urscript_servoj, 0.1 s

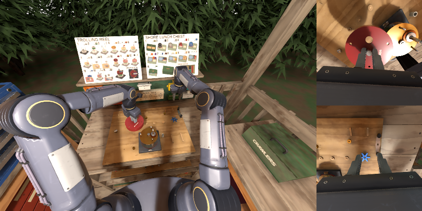R joints 1 57 8 39 -27 87 1, 655 -240 184, 0 0 -100, 9 -100 0, 38. L joints -18 35 3 89 -23 65 -13, 487 85 184, 0 0 -100, -72 -70 0, 15. Torso joints 566. Base. Camera 55 -11 723, 71 -10 -70, -14 -99 0
servoj([0.0139, 0.9934, 0.1343, 0.6730, -0.4674, 1.5117, 0.0105]) # right
rq_move(166) # right
servoj([-0.3213, 0.6096, 0.0591, 1.5530, -0.3964, 1.1351, -0.2315]) # left
rq_move(220) # left
set_torso([0.566])
set_base([0.000, 0.000, 0.0000])

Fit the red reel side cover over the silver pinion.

servoj([-0.3596, 0.5643, 0.1557, 1.5733, -0.4146, 1.2088, -0.4443]) # left
rq_move(255) # left
set_base([0.000, 0.000, 0.0002])
